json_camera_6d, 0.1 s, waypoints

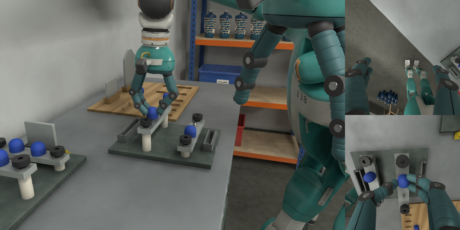R -45 -16 667, -5 92 39, -96 -15 22, 16, tips 0 -17 144, 12 17 146, -12 17 146. L 120 -3 300, -2 93 36, -42 -34 84, 126, tips 0 75 145, 12 -74 147, -12 -74 147. Base. Camera 1180, 2 -93 -36
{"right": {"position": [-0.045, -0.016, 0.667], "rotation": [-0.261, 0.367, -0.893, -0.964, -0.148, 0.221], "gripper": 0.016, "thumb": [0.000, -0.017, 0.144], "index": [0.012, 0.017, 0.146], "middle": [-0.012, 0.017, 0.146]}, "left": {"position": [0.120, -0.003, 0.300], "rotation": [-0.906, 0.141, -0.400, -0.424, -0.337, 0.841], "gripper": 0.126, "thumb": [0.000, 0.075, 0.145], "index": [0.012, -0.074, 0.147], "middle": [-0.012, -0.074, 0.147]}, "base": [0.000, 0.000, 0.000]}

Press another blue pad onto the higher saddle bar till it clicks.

{"right": {"position": [-0.045, -0.007, 0.671], "rotation": [-0.261, 0.365, -0.894, -0.964, -0.140, 0.225], "gripper": 0.002, "thumb": [0.000, 0.006, 0.133], "index": [0.012, -0.002, 0.139], "middle": [-0.012, -0.002, 0.138]}, "left": {"position": [0.120, -0.003, 0.299], "rotation": [-0.906, 0.141, -0.400, -0.424, -0.337, 0.841], "gripper": 0.126, "thumb": [0.000, 0.075, 0.145], "index": [0.012, -0.074, 0.147], "middle": [-0.012, -0.074, 0.147]}, "base": [0.000, 0.000, 0.001]}
